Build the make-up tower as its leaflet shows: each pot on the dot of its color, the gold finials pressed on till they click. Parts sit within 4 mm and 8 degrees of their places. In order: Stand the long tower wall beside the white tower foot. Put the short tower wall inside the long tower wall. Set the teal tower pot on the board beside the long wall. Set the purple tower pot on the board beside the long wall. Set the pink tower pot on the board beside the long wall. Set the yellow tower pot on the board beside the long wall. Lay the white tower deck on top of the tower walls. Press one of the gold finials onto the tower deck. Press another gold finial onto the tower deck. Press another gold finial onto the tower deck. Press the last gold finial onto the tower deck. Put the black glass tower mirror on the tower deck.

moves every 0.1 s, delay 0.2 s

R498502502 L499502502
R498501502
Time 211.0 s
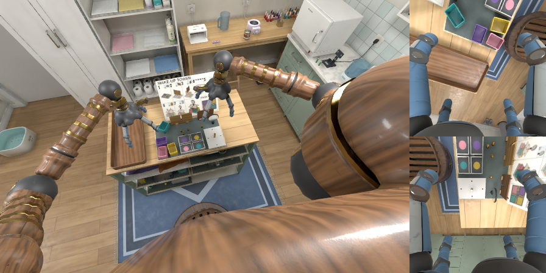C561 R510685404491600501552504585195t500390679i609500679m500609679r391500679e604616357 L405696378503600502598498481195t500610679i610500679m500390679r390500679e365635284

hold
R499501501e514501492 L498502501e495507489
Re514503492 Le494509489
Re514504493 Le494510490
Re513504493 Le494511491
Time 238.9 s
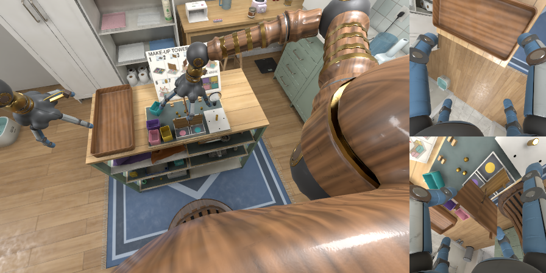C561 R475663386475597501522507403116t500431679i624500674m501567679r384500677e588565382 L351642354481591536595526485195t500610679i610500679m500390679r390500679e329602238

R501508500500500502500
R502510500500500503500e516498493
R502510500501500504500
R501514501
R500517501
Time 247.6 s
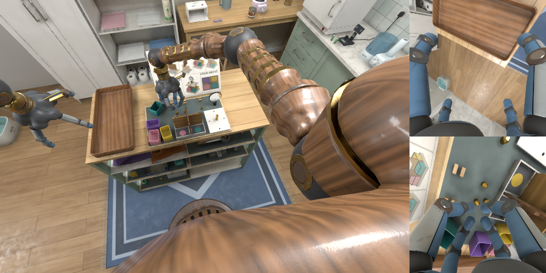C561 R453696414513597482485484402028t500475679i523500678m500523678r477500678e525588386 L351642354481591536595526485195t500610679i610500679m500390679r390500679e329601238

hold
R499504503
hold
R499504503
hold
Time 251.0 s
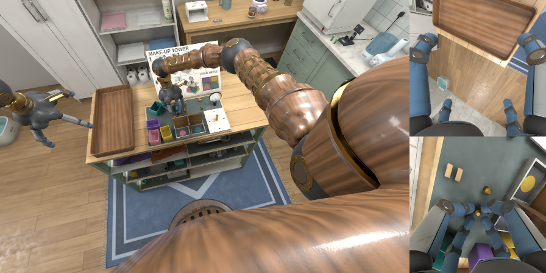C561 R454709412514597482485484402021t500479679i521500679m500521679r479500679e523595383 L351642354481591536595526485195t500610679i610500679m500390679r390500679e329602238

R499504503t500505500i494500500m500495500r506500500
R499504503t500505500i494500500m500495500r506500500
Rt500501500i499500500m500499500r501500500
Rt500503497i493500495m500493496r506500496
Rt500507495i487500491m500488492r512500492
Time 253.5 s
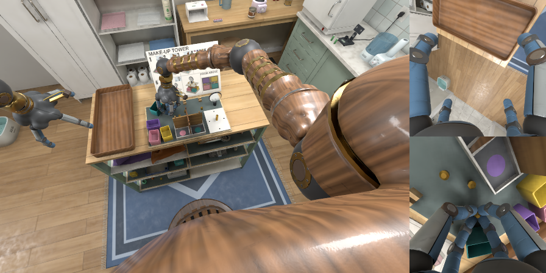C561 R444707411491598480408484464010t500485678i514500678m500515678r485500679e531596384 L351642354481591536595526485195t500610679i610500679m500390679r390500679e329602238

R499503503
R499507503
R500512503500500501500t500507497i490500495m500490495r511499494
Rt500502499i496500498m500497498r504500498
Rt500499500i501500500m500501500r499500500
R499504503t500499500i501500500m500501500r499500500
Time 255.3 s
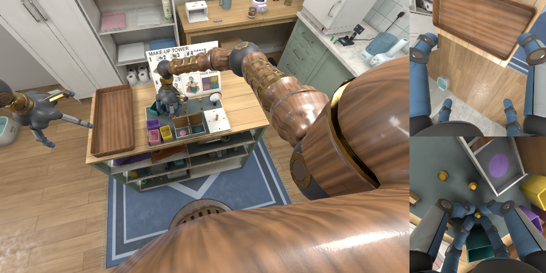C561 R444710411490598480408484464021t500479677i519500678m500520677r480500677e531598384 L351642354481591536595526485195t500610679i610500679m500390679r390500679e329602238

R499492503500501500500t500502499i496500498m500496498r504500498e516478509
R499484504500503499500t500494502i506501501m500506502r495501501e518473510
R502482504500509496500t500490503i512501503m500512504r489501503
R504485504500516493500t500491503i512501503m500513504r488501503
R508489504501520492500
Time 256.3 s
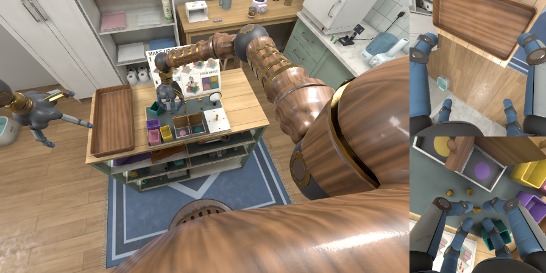C561 R451699412499599485401501511035t500473679i528500679m500527679r472500679e534585388 L351642354481591536595526485195t500610679i610500679m500390679r390500679e329602238

R511495502502516494500
R508496501501512496500
R504503501500507498500
R501509502500503499500
R500508503e509488502
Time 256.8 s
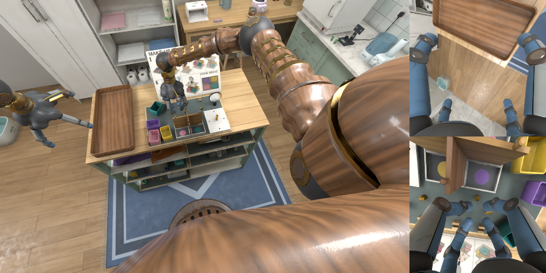C561 R457697411505599488408509538035t500473679i528500679m500527679r472500679e537582389 L351642354481591536595526485195t500610679i610500679m500390679r390500679e329602238

hold
hold
R499503502
hold
hold
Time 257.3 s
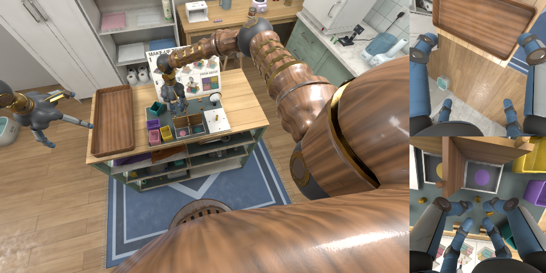C561 R457699411505599488408509539035t500473679i528500679m500527679r472500679e536582389 L351643354481591536595526485195t500610679i610500679m500390679r390500679e330602237

R498500504500494501500t500497500i502500500m500503500r498500500
R497498504500487502500
R497499505500481503500i502500500
R496501505500476503500e510487503
R496503505501473503500e509487503
R496503505501473503500e510488503
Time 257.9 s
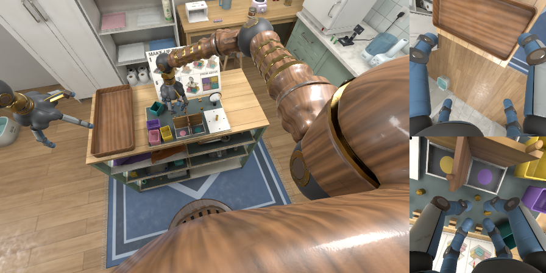C561 R456698412504599489402506517041t500470679i529500679m500530679r471500679e536582389 L351643354481591536595526485195t500610679i610500679m500390679r390500679e329602238

R496502505501474503500e511488503
R496502505501474503500e511488503
R496502505501473503500e511488503
R496503505501473503500e511489503
R496502504501474502500e510488503
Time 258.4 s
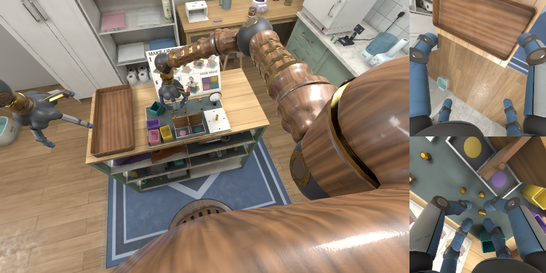C561 R454698413503600493406501466041t500470679i530500679m500530679r470500679e535582388 L351642354481591536595526485195t500610679i610500679m500390679r390500679e329602238

R497502504501474502500e511488503
R497502505501473502500e511488503
R497502505501473502500e510488503
R496501505501473502500e510487503
R496500505502474502500e512486503
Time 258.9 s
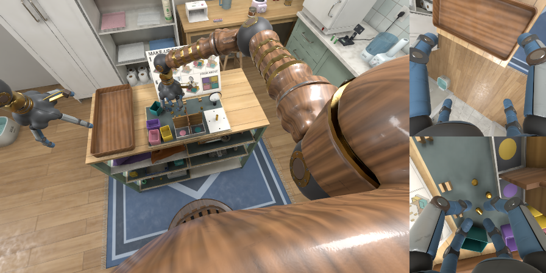C561 R453698415502600496435498424041t500470679i530500679m500530679r470500679e535582388 L351642354481591536595526485195t500610679i610500679m500390679r390500679e329601238

R497500505502474501500e512486503
R498500505502475501500e512486503
R498505504501482501500e510489503
R499510504500490501500
R500509503500496500500
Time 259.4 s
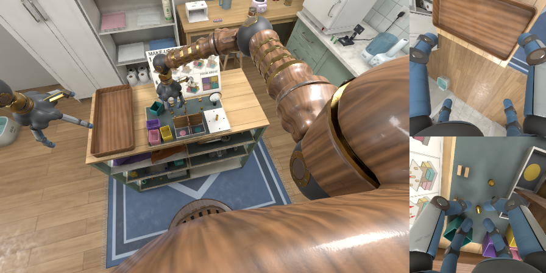C561 R451697416500600500479500402041t500470679i530500679m500530679r470500679e535582389 L351642354481591536595526485195t500610679i610500679m500390679r390500679e329602238

hold
hold
R499510502
R499518501
R499522501500501500500
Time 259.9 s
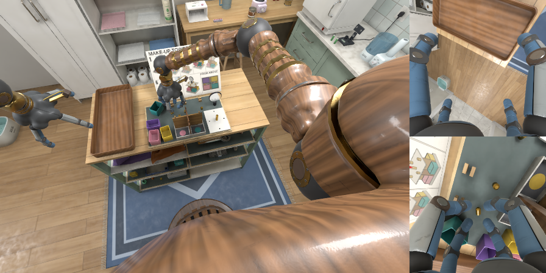C561 R451699416500600500484500401041t500470679i530500679m500530679r470500679e535583388 L351642354481591536595526485195t500610679i610500679m500390679r390500679e329601238

R499522502t500503500i498500500m500497500r502500500
R499519502t500508500i492500500m500492500r508500500
R499514503t500502499i498500499m500498499r502500499e507494502
R499509502t500504498i493500497m500493497r507500497e508490503
Rt500503500i497500500m500496500r503500500e510488504
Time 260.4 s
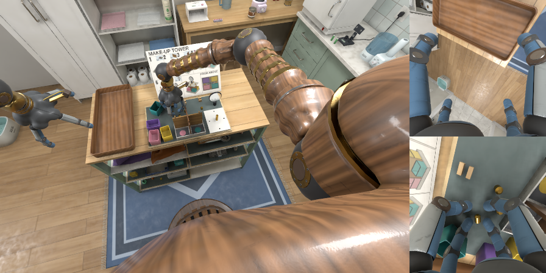C561 R451709416500600500483500401032t500474679i526500679m500526679r474500679e532590386 L351642354481591536595526485195t500610679i610500679m500390679r390500679e329601238

Rt500503501m500497501
Rm500498502
Rt500504500i496500500m500503500r499500500
Rt500502499i497500498m500497498r503500498
Rt500504497i493500496m500493496r508500496
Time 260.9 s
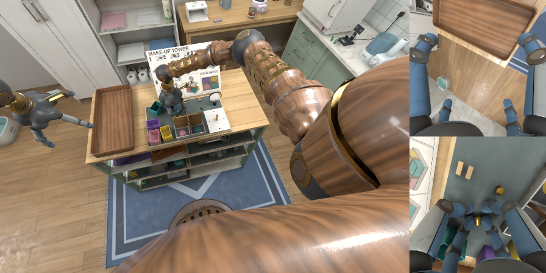C561 R451710416500600500483500401025t500477679i523500679m500522679r477500679e532590387 L351642354481591536595526485195t500610679i610500679m500390679r390500679e329602238

Rt500504497i494500496m500491496
Rr507500497
hold
Ri499500500m498495498
hold
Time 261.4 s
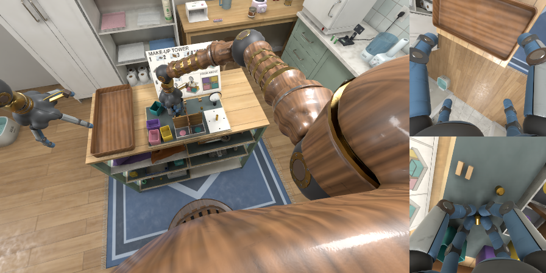C561 R451710416500600500483500401016t500483676i515500675m502519676r481497677e532590386 L351642354481591536595526485195t500610679i610500679m500390679r390500679e329601238

hold
hold
hold
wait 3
R499492503
R499483503
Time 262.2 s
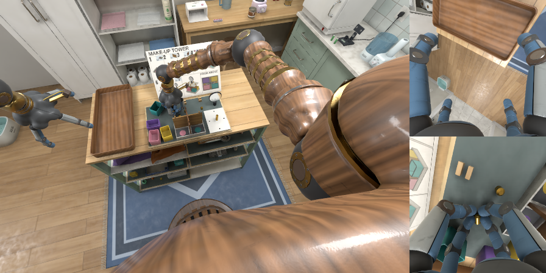C561 R451710416500600500483500401015t500483676i515500675m503518676r482497676e532590386 L351642354481591536595526485195t500610679i610500679m500390679r390500679e329601238

R500483504
R502487504501499499500
R506489508504499495500e504471506
R511490513508499491500
R515489517512497486500
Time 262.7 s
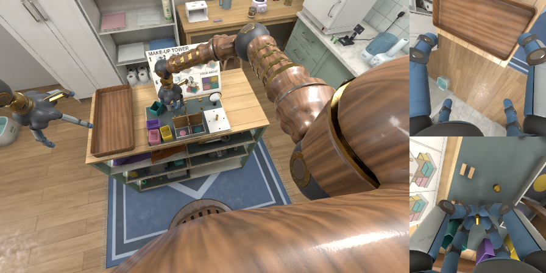C561 R452702416502600502484502401015t500483676i515500675m503518676r482497676e533583388 L351642354481591536595526485195t500610679i610500679m500390679r390500679e329602238

R518489518515497482500
R517493520516497481500
R517498521516497480500e480491496
R517505521517497480500e484511495
R518511521517497480500e485522493
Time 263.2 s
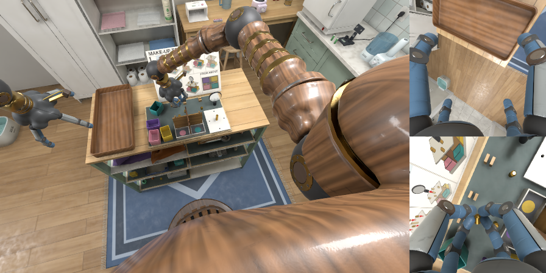C561 R462696426529592527494530405015t500483676i515500675m503518676r482497676e521576387 L351642354481591536595526485195t500610679i610500679m500390679r390500679e330601238

R518515521516497480500e485528491
R516516521516497480500e485530488
R515517519514498483500e487526489
R512516516510499488500e493519492 L500501502
R507516510506499493500e501514496
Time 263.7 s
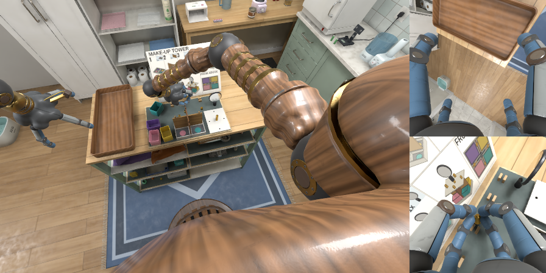C561 R473700437556564552514555418015t500483676i515500675m503518676r482497676e509596379 L351642354481591536595526485195t500610679i610500679m500390679r390500679e330602238

R503515505503499496500e506508499
R501511503
hold
hold
hold
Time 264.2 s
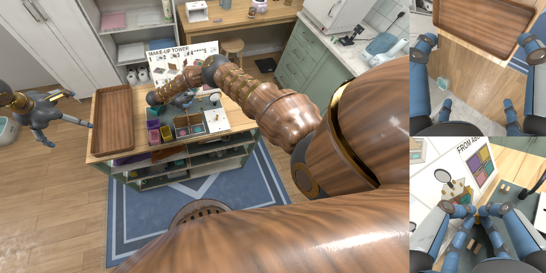C561 R477704441562554557521559422015t500483676i515500675m503518676r482497676e507603376 L351642354481591536595526485195t500610679i610500679m500390679r390500679e330601238

hold
hold
R499504502
R499505501
hold
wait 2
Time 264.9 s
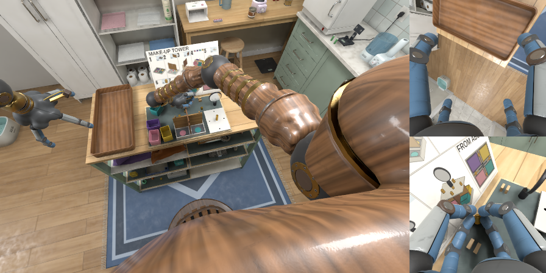C561 R477705440562554558521560422015t500483676i515500675m503518676r482497676e507604376 L351642354481591536595526485195t500610679i610500679m500390679r390500679e330602238

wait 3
R500505504500504500500
R501507506500507500500
R501508506500508500500
R501507506500507500500
R500508504499504500500
R499508503
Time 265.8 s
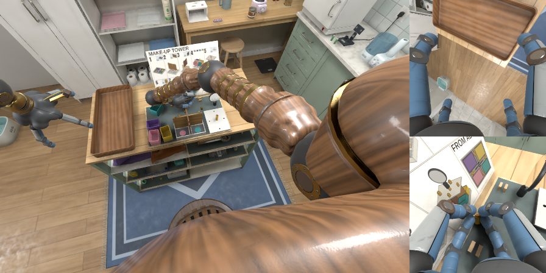C561 R478706441567554551513560421015t500483676i515500675m503518676r482497676e502608371 L351642354481591536595526485195t500610679i610500679m500390679r390500679e330601238

R498506502499500502500
R497505502498500504500
R497504502496500505500
R497504502495500506500
R497504502495500506500
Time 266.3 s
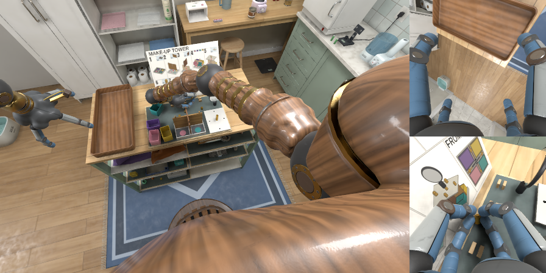C561 R478708441566557548509558419015t500483676i515500675m503518676r482497676e504608373 L352642354481591536595526485195t500610679i610500679m500390679r390500679e330601238

R498504502495500506500
R498505501495500506500
R498504502496501506500
R498504502497500504500
hold
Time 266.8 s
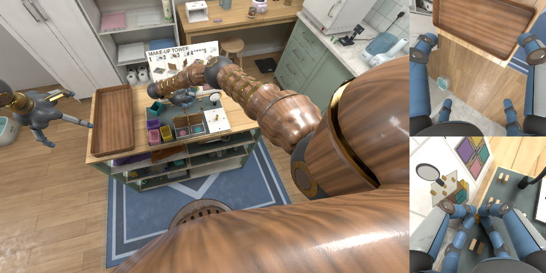C561 R477709440559568543503552414014t500483676i515500675m503517676r483496676e511604377 L351642354481591536595526485195t500610679i610500679m500390679r390500679e330602238

hold
hold
hold
hold
hold
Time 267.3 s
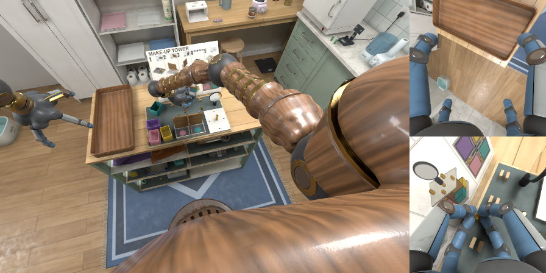C561 R477709440557570542502550414014t500483676i515500675m503517676r483496676e513604378 L351642354481591536595526485195t500610679i610500679m500390679r390500679e330602238

R500503503t500499500i501500500m497498499r502504499
Rt500495503i508500504m496506503r495504503
R500502504m496507503r494505503
R500502504t500494503i509500504m495510504r491505504
R500502504t500496501m496508502r492504502
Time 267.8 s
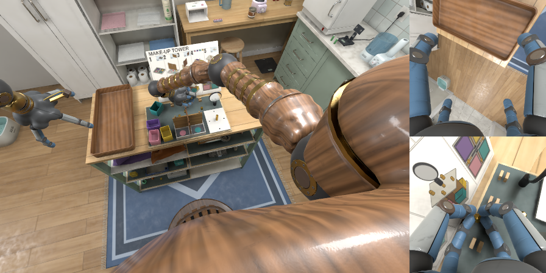C561 R477709440557570542502550414019t500480677i518500677m502519677r480497677e513604378 L351642354481591536595526485195t500610679i610500679m500390679r390500679e330602238

R500503503t500497500m497508502r492503502
R501503503t500496500i504500500m498510502r490502502
R500503503t500497500i503500500
R500503503t500494501i506500500m500513502r487500502
R500503503t500496500r488500502
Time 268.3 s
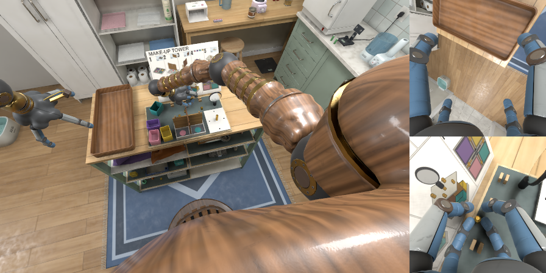C561 R478707441557570542502550414032t500474679i526500679m498526679r474502679e514603379 L351642354481591536595526485195t500610679i610500679m500390679r390500679e329602238

R500504503m501511502r489499502
Rr495499501
Rr498499500
Rm501508502r502500499
R499503502r505500499
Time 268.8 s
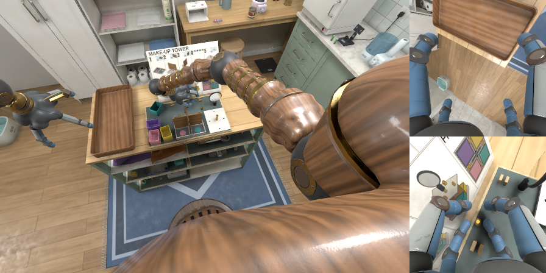C561 R478707441557570542502550414043t500469679i531500679m499532678r463500680e514602379 L351642354481591536595526485195t500610679i610500679m500390679r390500679e330602238

R500493502r506500499
R500482502500501500500t500502500i496500499m500502501r504500499e518473515
R499475503501503502500t500503500m500494499r506500499
R498474501501506505500i497500500
R496476497502511510500m500493499
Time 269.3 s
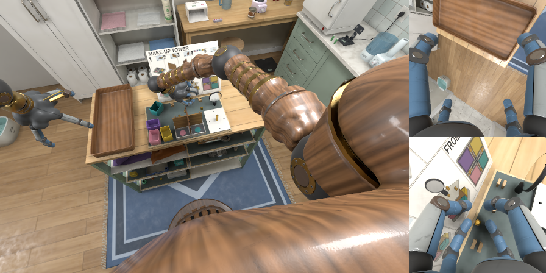C561 R478699441557571542500551414045t500471679i529500679m500536680r469500679e517596382 L351642354481591536595526485195t500610679i610500679m500390679r390500679e330601238

R494480493504517514500m500495500
R492486490504520516500t500501500i498500500m500499500
R491492487504521516500t500504498i493500497m500495498r505500498e529488508
R490497486503521516500t500501500i499500499m500498499r500499500
R490499486502522515500t500499500i502500500m500498500r500500501
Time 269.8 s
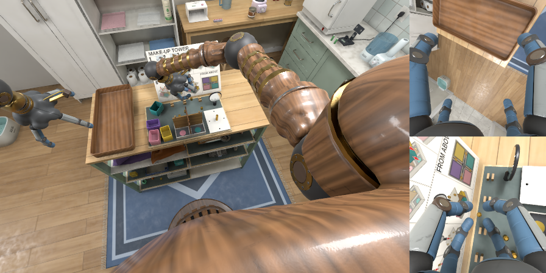C561 R475688435549581532461553424036t500473678i526500679m500529678r473500678e528591386 L351642354481591536595526485195t500610679i610500679m500390679r390500679e329601238

R491500487502523514500t500498501m500500501
R491500487501523514500i502500501r499500501
R490501487501523513500
R490501488500523512500e524503501
R489502488499524512500
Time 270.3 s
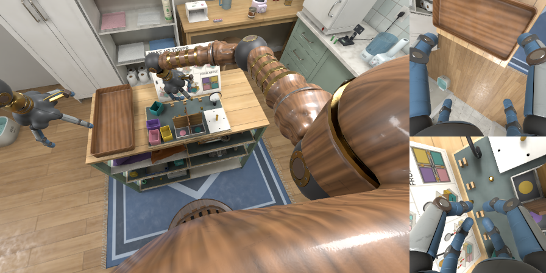C561 R469687426535592517421539453035t500473679i527500679m500528679r473500679e536595385 L351642354481591536595526485195t500610679i610500679m500390679r390500679e329602238

R489502488498524511500
R489504488498524510500
R489505488497525510500
R489509488496525509500e521513496
R488511489496525508500e519513495
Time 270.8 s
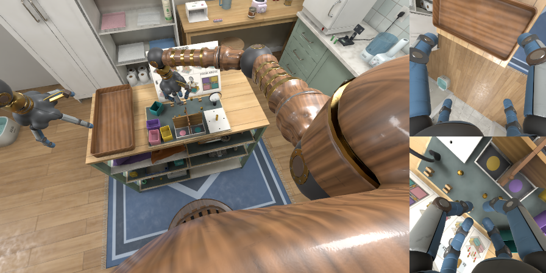C561 R462688417520598502402520495035t500473679i527500679m500528679r473500679e542602383 L351642354481591536595526485195t500610679i610500679m500390679r390500679e329602238

R489516490496524507500
R492521492495522506500
R495524496496517504500
R498522500497510503500
R499514502
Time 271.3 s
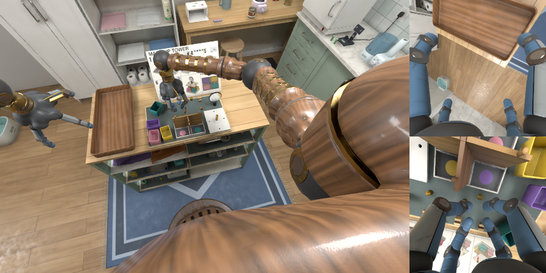C561 R457696411507599489407510535035t500473679i527500679m500528679r473500679e543612379 L351642354481591536595526485195t500610679i610500679m500390679r390500679e329602238

R500506503500501501500
hold
hold
hold
hold
